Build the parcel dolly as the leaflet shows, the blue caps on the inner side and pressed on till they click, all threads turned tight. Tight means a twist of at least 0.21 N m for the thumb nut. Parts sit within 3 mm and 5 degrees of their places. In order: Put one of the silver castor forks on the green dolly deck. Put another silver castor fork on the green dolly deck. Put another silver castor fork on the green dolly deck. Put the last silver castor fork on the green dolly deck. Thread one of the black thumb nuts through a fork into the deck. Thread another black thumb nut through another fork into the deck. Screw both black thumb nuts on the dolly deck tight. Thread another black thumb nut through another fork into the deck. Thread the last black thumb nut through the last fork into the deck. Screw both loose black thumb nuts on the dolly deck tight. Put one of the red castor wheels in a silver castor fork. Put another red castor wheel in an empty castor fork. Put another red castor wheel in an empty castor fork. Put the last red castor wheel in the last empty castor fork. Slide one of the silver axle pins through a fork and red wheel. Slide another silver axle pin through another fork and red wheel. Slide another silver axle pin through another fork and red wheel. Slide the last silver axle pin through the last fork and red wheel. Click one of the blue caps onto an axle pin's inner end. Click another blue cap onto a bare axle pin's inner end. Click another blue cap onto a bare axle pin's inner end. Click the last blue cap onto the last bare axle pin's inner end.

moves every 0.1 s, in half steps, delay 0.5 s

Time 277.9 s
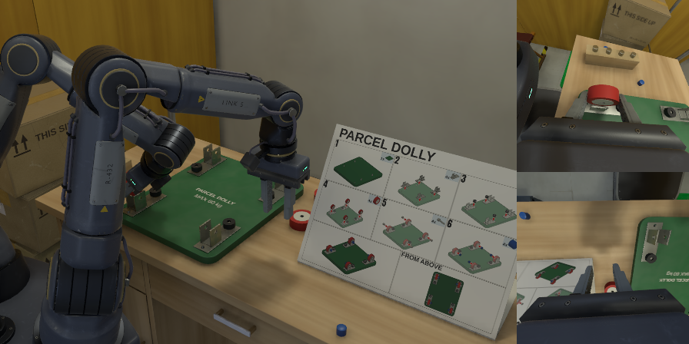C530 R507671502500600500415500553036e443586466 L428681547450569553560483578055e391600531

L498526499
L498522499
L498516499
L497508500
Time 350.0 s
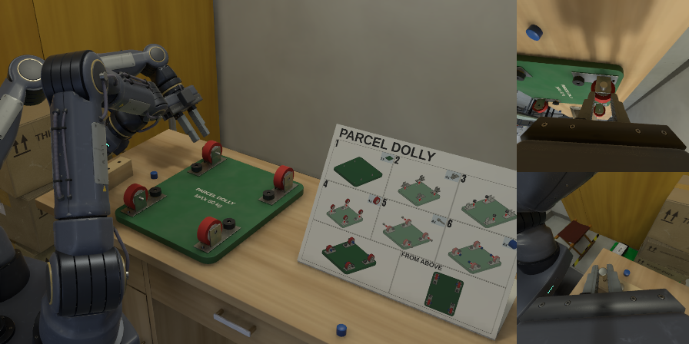C530 R394672565424564503502499600014e421597496 L462680604552576460560500580028e368630581

R602502453562454483500
R605506449563452482500
R602510443563452482500
R599512441563452479500
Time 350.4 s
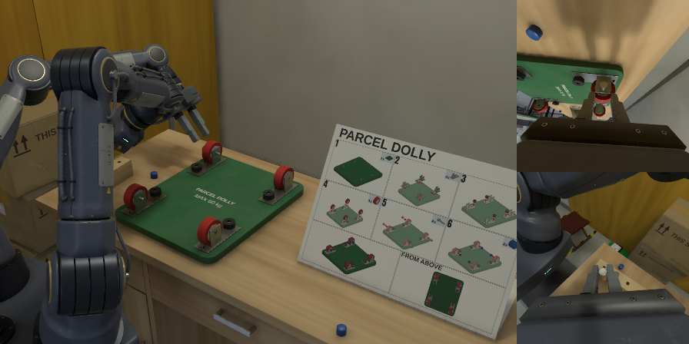C530 R409668560426567508484472595014e429593489 L462680604552576460560500580028e368630581

R597512440562450478500e542494451
R597512437561450475500e538496453
R597512434560448474500
R592510430558448472500
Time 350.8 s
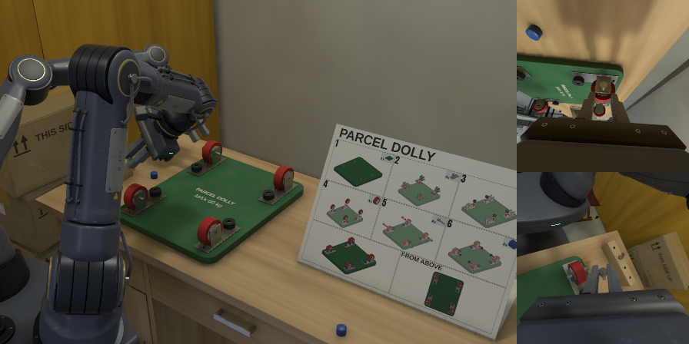C530 R430669550430570515452439563014e440590479 L462680604552576461560500580028e368630581

R592512427558446470500
R587512426555448470500
R584510424553448469500
R581508421552448467500
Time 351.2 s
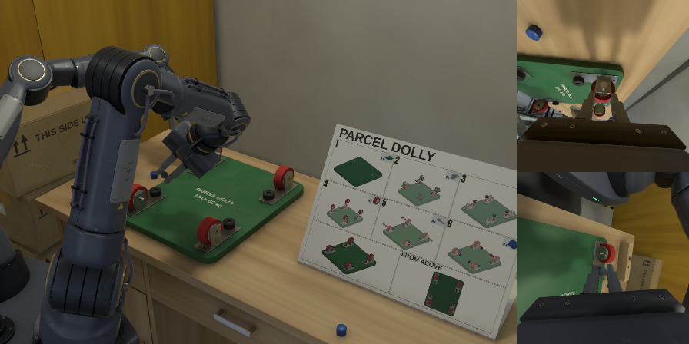C530 R450672537436573524427432512014e449588469 L462680604552576461560500580028e368630581

R578510419550448466500
R570512423546454468500
R558516431537462473500e510504485
R544520443528472479500e510504498
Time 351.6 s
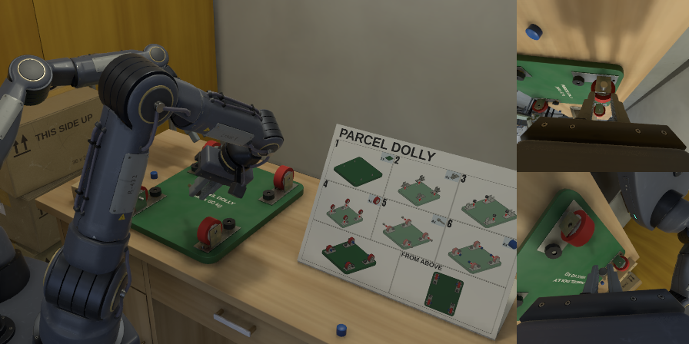C530 R469674522442575531421455459014e455589458 L462680604552576461560500580028e368630581

R523524465516484487500
R511524480505492494500
R503518493
R501510498
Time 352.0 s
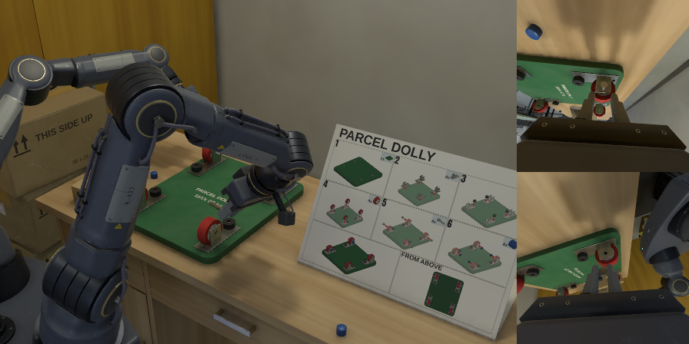C530 R484677506447576538434491426014e458589451 L462680604552576461560500580028e368630581

R498504499501500498500
hold
hold
hold
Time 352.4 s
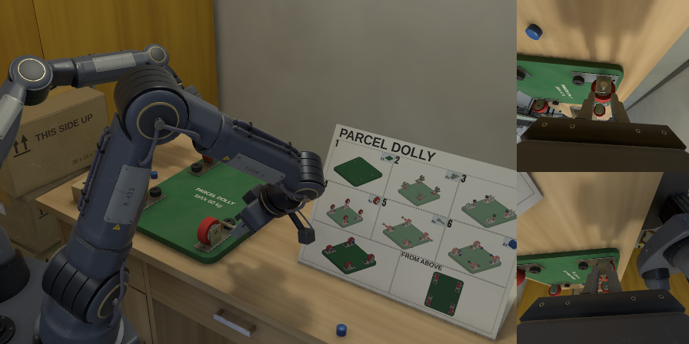C530 R488682501449577538440499420014e460590452 L462680604552576461560500580028e368630581

hold
hold
hold
hold
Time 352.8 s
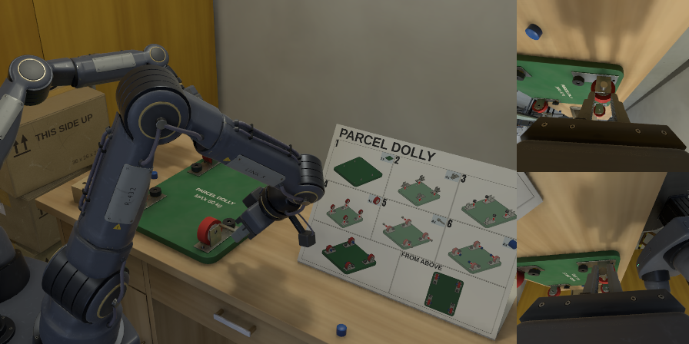C530 R488683501449577539440500420014e460590452 L462680604552576461560500580028e368630581

R498506499
R497516497
R497524497502502501500
R494528498
R492522501
R488510506
R482502513500500500500
R473498517
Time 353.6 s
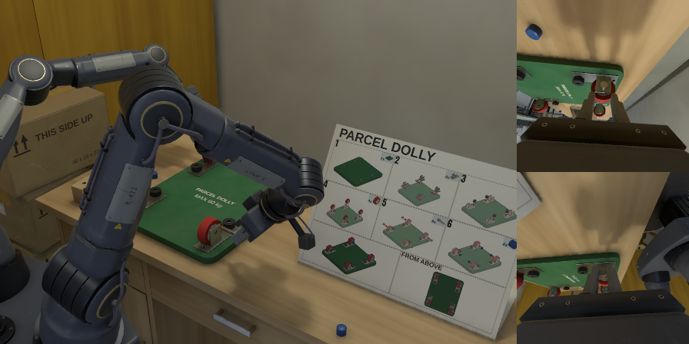C530 R488686501449577539439500421014e462591454 L462680604552576461560500580028e368630581

R476498517
R481498511
R489498504
hold
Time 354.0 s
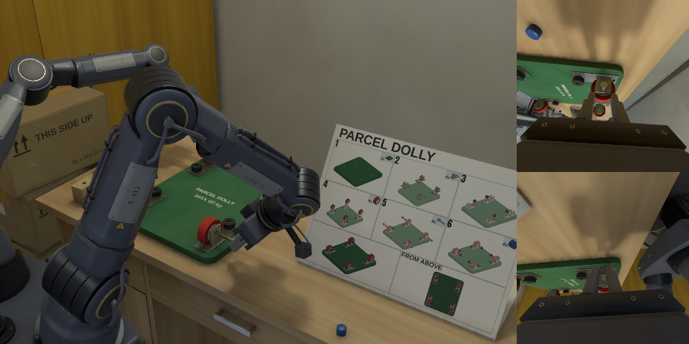C530 R485689502449576540439500421014e462591455 L462680604552576461560500580028e368630581

hold
hold
R494498501
R492498504
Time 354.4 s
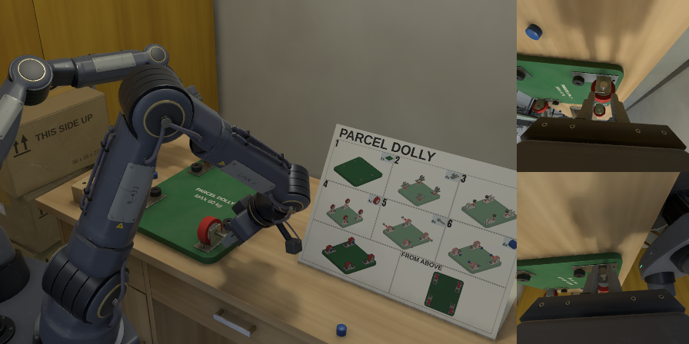C530 R482689505449576540438500421014e461591454 L462680604552576461560500580028e368630581

R487498507
R484498510
R483498512
R483498512
R485498509
R491498505
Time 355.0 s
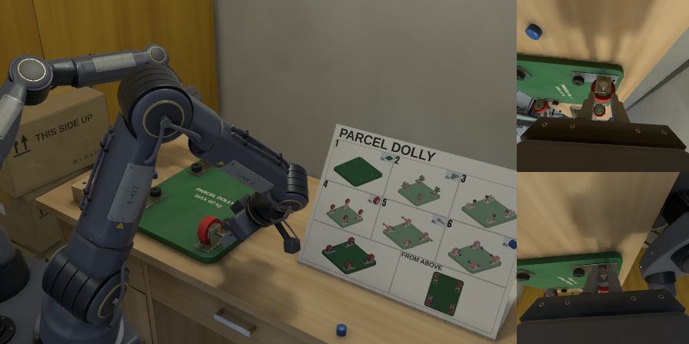C530 R481689505449576540439500421014e461591454 L462680604552576461560500580028e368630581

hold
R497498500
hold
hold
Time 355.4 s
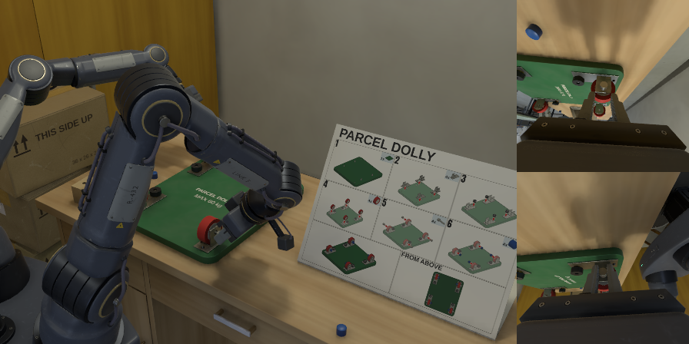C530 R478689508449576540439500421014e460590454 L462680604552576461560500580028e368630581

hold
R498498499500500500514
hold
hold
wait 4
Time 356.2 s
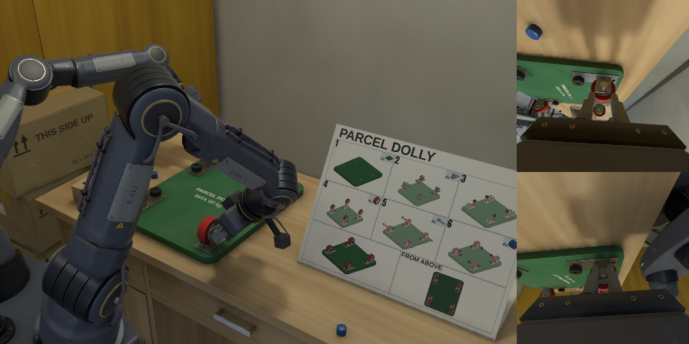C530 R477689509449576539439500421014e460590454 L462680604552576461560500580028e368630581

hold
R500494500
R501486498
R501472496
R500460497499502502504
R491450505495506506500
R479448514490510512500
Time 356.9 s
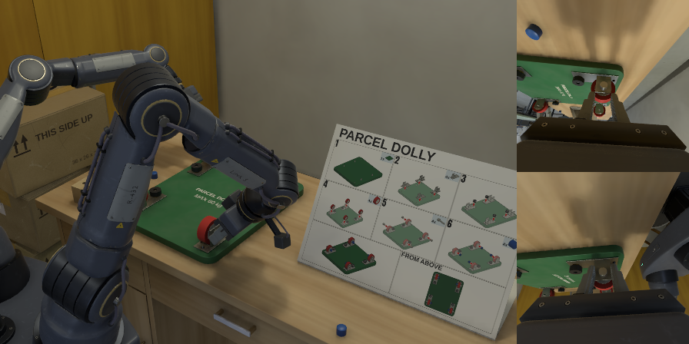C530 R477689509449576539439500421028e460590453 L462680604552576461560500580028e368630581

R462454526481520521500
R446462539471530530500
R433472549462536538500
R425478555455540543500e495498545
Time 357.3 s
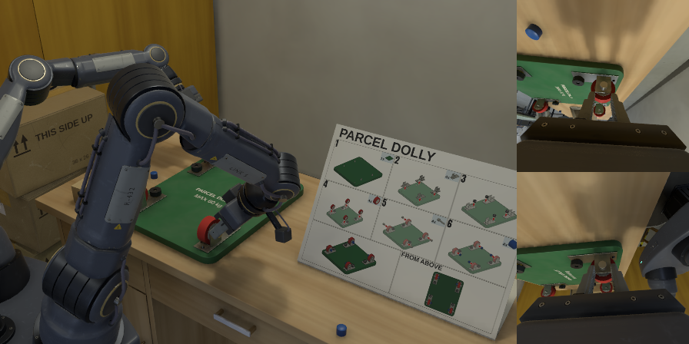C530 R477682508449576540438499422028e457589449 L462680604552576461560500580028e368630581

R420484559449542544500
R417488562446542544500
R419492563444542545500
R419494563439540544500
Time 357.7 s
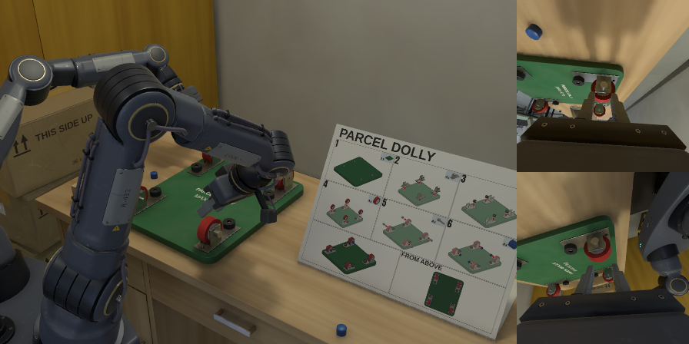C530 R469674515442573536428476435032e455588449 L462680604552576461560500580028e368630581

R419496563436538541500
R419496563436536541500e480516579
R423498561436534538500e476518581
R420502564432532537500
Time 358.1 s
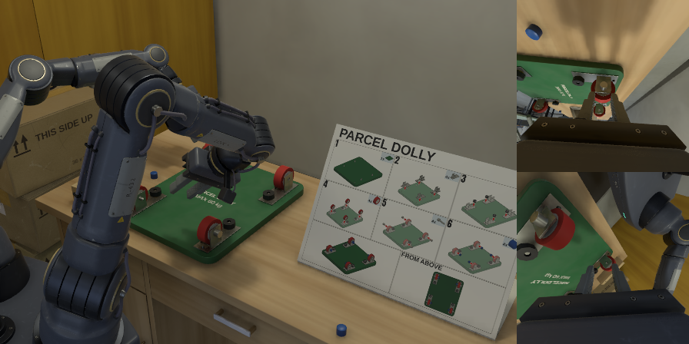C530 R453671527430565530429436473032e453588461 L462680604552576461560500580028e368630581

R420504564430528536500
R423506561430526533500
R423506561427524531500
R426508561428522529500
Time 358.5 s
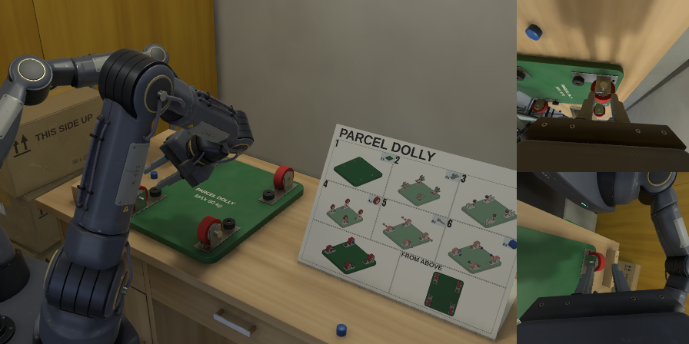C530 R436670540419554522450417524032e450591477 L462680604552576461560500580028e368630581

R427512562426520528500e471550577
R429518563426518525500e470556579
R439524554437514521500e478556569
R448528545447510519500
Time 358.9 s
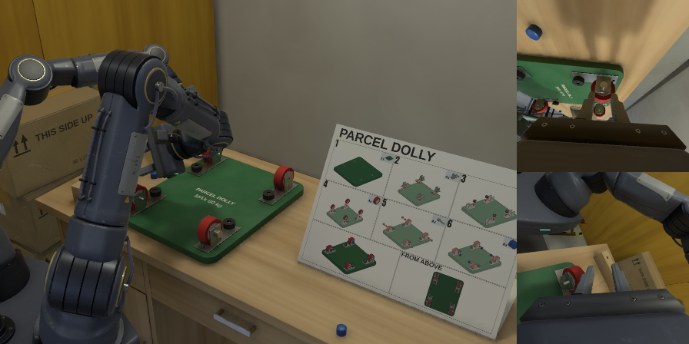C530 R420671554411543514479433571032e445598493 L462680604552576461560500580028e368630581

R467526532463506511500
R482518519479504507500
R492510507
hold
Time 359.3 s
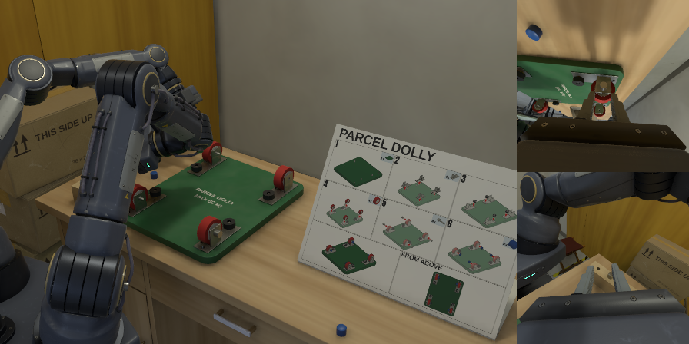C530 R405674567405531506499476597032e439608508 L462680604552576461560500580028e368630581

hold
hold
hold
hold
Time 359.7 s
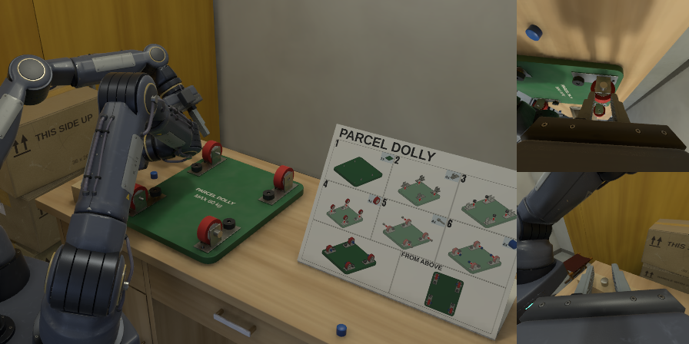C530 R399679574403524503503500600032e438615514 L462680604552576461560500580028e368630581

R501498498
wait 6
R500502497
R500506497
R500512497
R501518498
R501522498
R500522497
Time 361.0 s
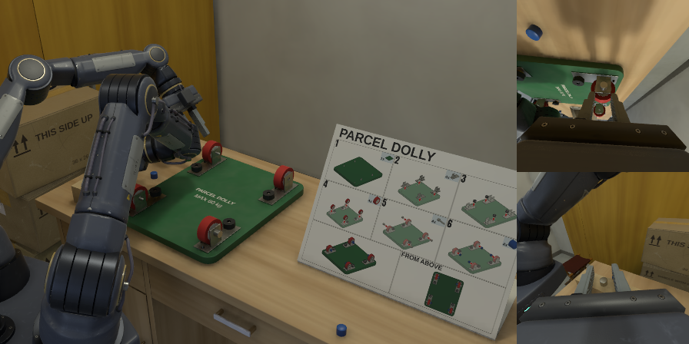C530 R399680574403524504504500600032e438615514 L462680604552576460560500580028e368630581

R500516497
R500510497
hold
hold
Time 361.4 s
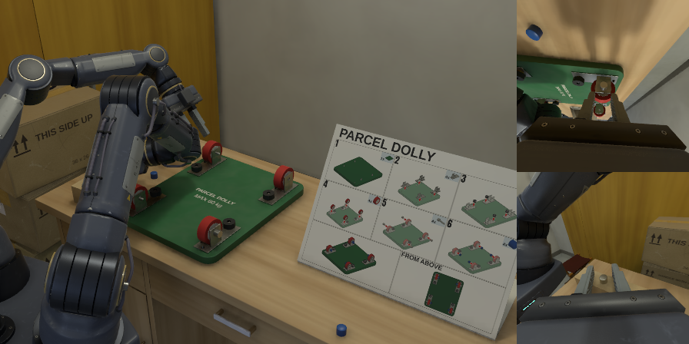C530 R399683574403524504504500600032e439617516 L462680604552576461560500580028e368630581

R500498497500500500468
hold
hold
hold
